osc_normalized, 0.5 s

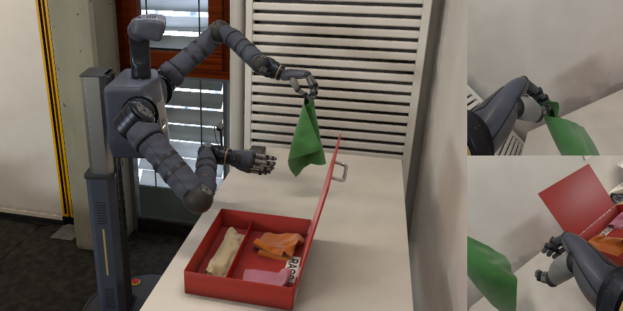R 510 -76 1001, 88 39 -25, 45 -87 21, 40, tips 15 19 124, 21 74 125, 4 74 125, -13 75 122, -28 77 109. L 656 49 1198, 52 -20 -83, -83 12 -55, 0, tips 15 -43 123, 20 -54 126, 4 -53 125, -12 -47 122, -27 -50 109. Base. Camera 482 -1881 1747, -5 92 -38, 100 6 0

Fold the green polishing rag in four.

[-0.003, 0.003, -0.001, 0.015, -0.001, -0.011, 0.17, 0.000, 0.000, 0.000, 0.000, 0.000, 0.000, 0.000, 0.000, 0.000, 0.000, 0.000, 0.000, 0.000, 0.000, 0.000, -0.012, -0.009, 0.033, 0.005, -0.007, 0.011, 1.00, 0.000, 0.000, 0.000, 0.000, 0.000, 0.000, 0.000, 0.000, 0.000, 0.000, 0.000, 0.000, 0.000, 0.000, 0.000, 0.000, 0.000, 0.000]
